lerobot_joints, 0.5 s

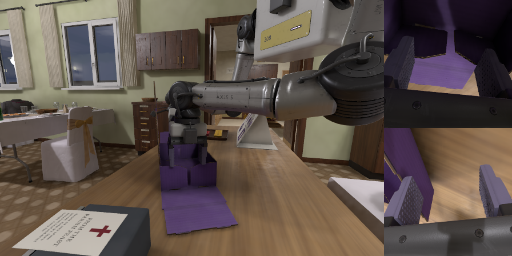R joints -2 16 6 105 37 -100 13, 394 -296 86, 6 35 -94, -15 -92 -35, 69. L joints 37 20 -64 90 41 -91 -40, 460 72 84, 1 0 -100, -99 13 -1, 74. Torso joints 459. Base. Camera 614 524 262, -34 -92 -18, -94 35 0
{"right_j1.pos": -1.8, "right_j2.pos": 15.8, "right_j3.pos": 5.7, "right_j4.pos": 105.0, "right_j5.pos": 37.1, "right_j6.pos": -100.2, "right_j7.pos": 12.5, "right_grip.pos": 74, "left_j1.pos": 36.6, "left_j2.pos": 20.2, "left_j3.pos": -64.2, "left_j4.pos": 90.4, "left_j5.pos": 40.5, "left_j6.pos": -90.6, "left_j7.pos": -39.8, "left_grip.pos": 79, "t1.pos": 458.9, "forward.pos": 0.0, "left.pos": 0.0, "turn_left.pos": 0.0}

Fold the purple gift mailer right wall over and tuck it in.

{"right_j1.pos": 0.4, "right_j2.pos": 9.4, "right_j3.pos": 2.0, "right_j4.pos": 109.2, "right_j5.pos": 37.5, "right_j6.pos": -102.1, "right_j7.pos": 18.7, "right_grip.pos": 80, "left_j1.pos": 36.1, "left_j2.pos": 20.1, "left_j3.pos": -64.4, "left_j4.pos": 89.4, "left_j5.pos": 40.7, "left_j6.pos": -89.8, "left_j7.pos": -40.2, "left_grip.pos": 80, "t1.pos": 458.1, "forward.pos": 0.0, "left.pos": 0.0, "turn_left.pos": 0.0}
